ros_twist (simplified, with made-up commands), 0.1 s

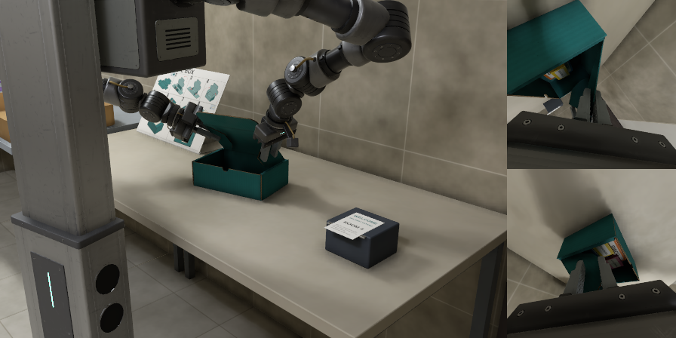R 458 -125 905, 32 40 -86, -92 33 -19, 25. L 491 78 920, 41 -82 -40, 69 -1 72, 7. Base. Camera -715 -850 1353, 79 52 -34, 55 -83 0

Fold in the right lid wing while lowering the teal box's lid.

right_twist: {linear: {x: -0.018, y: -0.007, z: -0.036}, angular: {x: -0.03, y: -0.17, z: -0.10}}
right_gripper: {position: 0.026}
left_twist: {linear: {x: -0.019, y: -0.006, z: -0.024}, angular: {x: 0.06, y: -0.29, z: 0.00}}
left_gripper: {position: 0.000}
cmd_vel: {linear: {x: 0.000, y: 0.000}, angular: {z: 0.00}}
